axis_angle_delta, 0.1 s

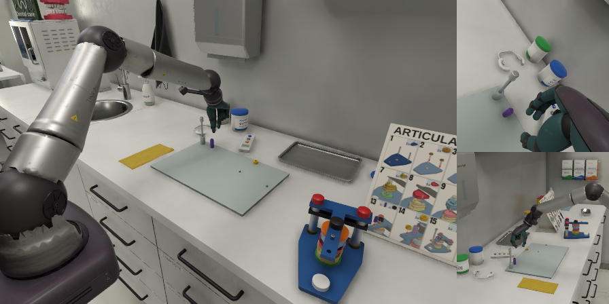R 733 188 121, 0 -1 -100, 88 47 0, 28, tips 15 25 124, 24 68 126, 6 68 125, -10 40 66, -22 39 60. Base. Camera -4 -484 549, 68 56 -48, 63 -77 -1

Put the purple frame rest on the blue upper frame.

position: 1.7 3.8 -3.1; rotation: 0.05 0.01 1.00 8.5; thumb: 0.0 0.0 0.0; index: 0.0 0.0 0.1; middle: 0.1 0.0 0.0; ring: 0.0 0.0 0.0; little: 0.0 0.0 0.1
base: 0.0 0.0 0.0
